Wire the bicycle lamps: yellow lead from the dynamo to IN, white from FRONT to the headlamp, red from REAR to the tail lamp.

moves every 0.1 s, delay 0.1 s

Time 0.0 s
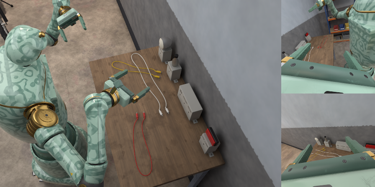C557 R497698393565525572574505432110e456733300 L414723482543526413414542470110e357773526

hold
B501497499
B504488498
B509476496
R502501497 L502499497 B513464493
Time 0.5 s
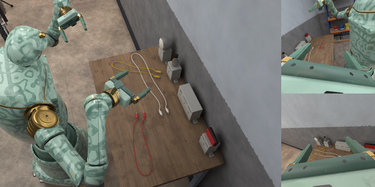C557 R499697389565525572573504432110e458732296 L417723479542525413414542471110e361773522

B516454491
R501500498 B518447489
B520441488
B522437488
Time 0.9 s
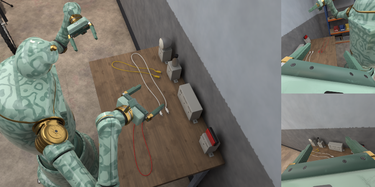C557 R514697368567525570571504430110e470732276 L435723460540526412413542473110e380773505

L501500498 B522437488
B522439488
B519445489
B517452491
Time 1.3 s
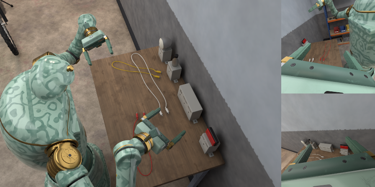C557 R531698343569525567569505427110e484732253 L455723437536526411412542476110e401773485

B513462493
B510473495
B505486497
hold
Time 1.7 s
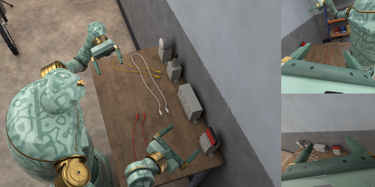C557 R539698330570525566568505426110e490732242 L464723426535526410412542478110e411773475

hold
hold
hold
hold
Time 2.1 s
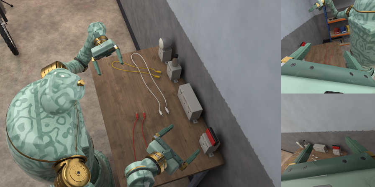C557 R539698331571525566568505426110e490732242 L464723427535526410412542478110e411773475

hold
hold
hold
L501501501500499500460
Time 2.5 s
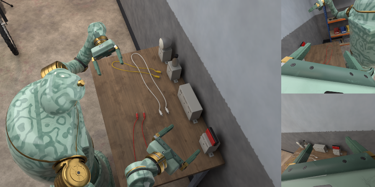C557 R539698331571525566568505426110e490732242 L464723427535526410412542478110e411773475

L507507506502497501460
L514514512504493503460
L522522518506488505460
L528528523507485507466
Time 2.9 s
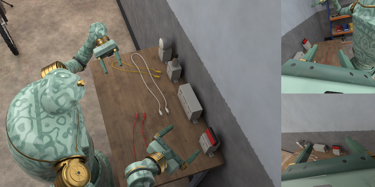C557 R539698331571525566568505426110e490732242 L469729431542531415413540471039e407772476

L531530526507484508500
L532531527507484508500e492496503
L531531526506483508500
L531531526506483509500
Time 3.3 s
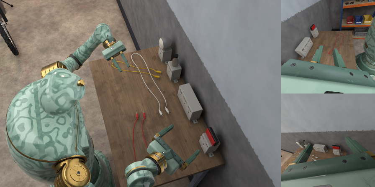C557 R539698331571525566568505426110e490732242 L482741442555544429417533455034e403771478

L530531527506483509500
L530531527505483509500
L529530527504483509500
L529530526503483510500e511499501
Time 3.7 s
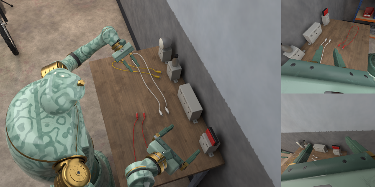C557 R539698331571525566568505426110e490732242 L495754453563556446425525439034e403769479

L529530526503483510500e514500500
L529530526502483510500e516500499
L528530526502483510500e517499499
L527529525501483510500e519499498
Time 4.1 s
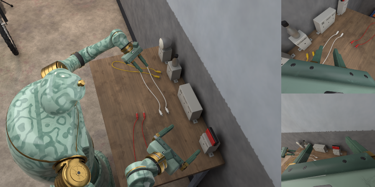C557 R539698331571525566567505426110e490732242 L507767464565566462438517423034e410769479

L528529525500483510500e521500496
L528530524499483510500e523500495
L526531523499483510500
L523532521499484509500e520497497
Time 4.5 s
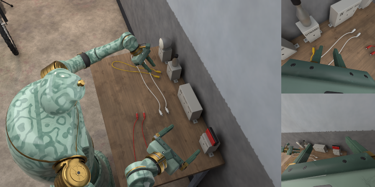C557 R539698331571525566567505426110e490732242 L518780474561575475456507411034e419768478

L517530517499486508500e515497497
L511528511498488506500e509499498
L505522505498492504500e503500499
L501516501499495502500e500501500
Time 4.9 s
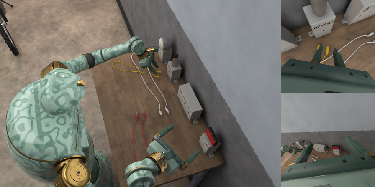C557 R539698331571525566567505426110e490733242 L523792479557580483470500405034e423768477

L500507500500497501500
hold
hold
hold
hold
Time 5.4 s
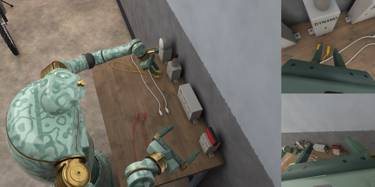C557 R539698331571525566568505426110e490732242 L523793479557581484473500404034e423768477

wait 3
L500500499
L500502499
L501504498
L501506498
L501506498
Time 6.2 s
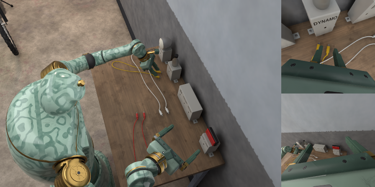C557 R539698331571525566568505426110e490733242 L524795479557581484473500404034e423768476

L501505498
L501504498
L501505498
L501505498
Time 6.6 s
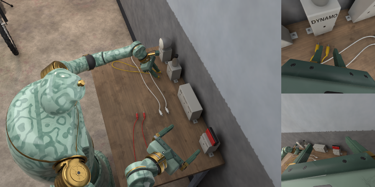C557 R539698331571525566568505426110e490732242 L524797478557581484473500404034e423769475

L501505499
L500505499
L500505500
L500505500
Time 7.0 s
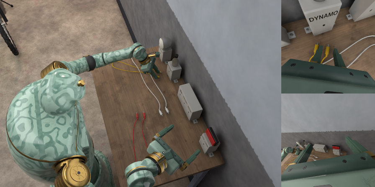C557 R539698331571525566568505426110e490733242 L525800478557581484473500404034e423770475

L499506500
L499506500
L499506500
L500505500
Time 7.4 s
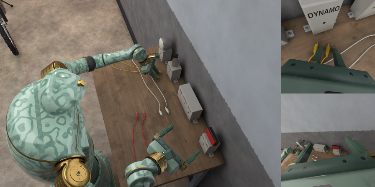C557 R539698331571525566568505426110e490732242 L525802478557581484473500404034e423771474

L500505499
L500500500
hold
hold
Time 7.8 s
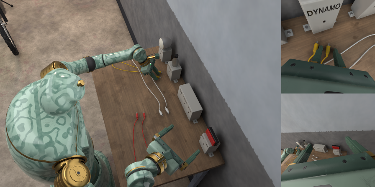C557 R539698331571525566568505426110e490733242 L525803478557581484473500404035e423771474

hold
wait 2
L500500500500500500466
L500499499
hold
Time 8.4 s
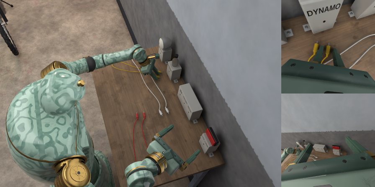C557 R539698331571525566568505426110e490733242 L525803478557581484473500404011e423771474

hold
L500499500
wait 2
L500491500498497500500
L500482500496493501500
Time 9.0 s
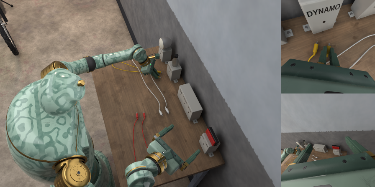C557 R539698331571525566568505426110e490732242 L525803478557581484473500404011e423771474

L499473500494489501500e500489509
L499470499493486501500e500487510
L498471498492485501500e500490508
L497477495491485501500e499493506
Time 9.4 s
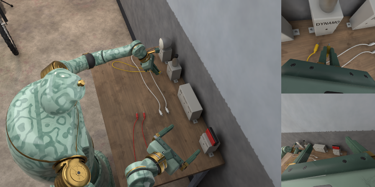C557 R539698331571525566568505426110e490732242 L524790477558580486492489401011e423767477

L498486493491485500500e497497504
L500495493491485500500e497502500
L505504495491485499500e499505497
L509508499492486498500e502505495
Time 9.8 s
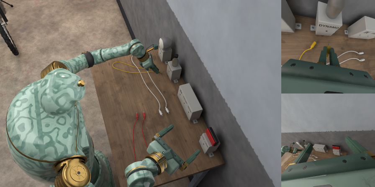C557 R539698331571525566568505426110e490733242 L525787475561578489514476404011e422767478

L511509501493488498500e504505494
L510508503494490499500e504503496
L507506503496493499500e503500499
L505504502498495499500e501499500
